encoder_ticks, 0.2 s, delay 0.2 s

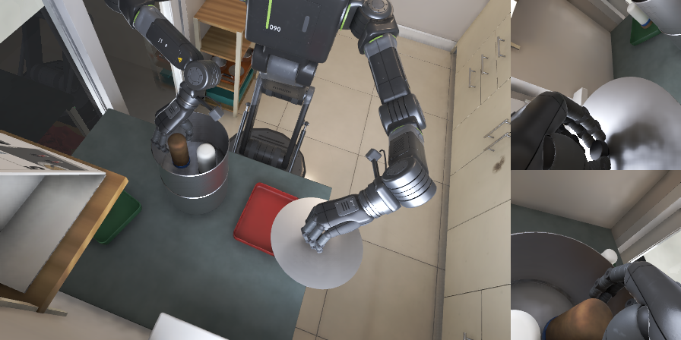R joints 105 35 -110 106 64 -88 111, 507 -181 267, 0 1 -100, 78 -62 0, 56, tips 15 11 125, 24 82 125, 7 82 126, -10 40 66, -22 39 60. L joints 78 29 -37 52 77 -81 -61, 662 253 362, 30 3 -95, -37 93 -9, 16, tips 14 -32 124, 21 -63 125, 4 -63 125, -12 -59 122, -28 -61 109. Torso joints 386. Base. Camera 925 129 1028, -48 -8 -87, -33 94 9
3244,2444,796,3253,2770,1049,3316,56,15,11,125,24,82,125,7,82,126,-10,40,66,-22,39,60,2933,2376,1626,2638,2926,1123,1354,16,14,-32,124,21,-63,125,4,-63,125,-12,-59,122,-28,-61,109,386,0,0,2048

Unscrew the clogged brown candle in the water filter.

3246,2266,749,2986,3052,848,3732,55,15,11,125,24,82,125,7,82,126,-10,40,66,-21,39,60,2933,2377,1626,2641,2926,1122,1356,1,15,-47,119,20,-54,122,4,-58,123,-12,-59,122,-28,-61,109,387,0,0,2048
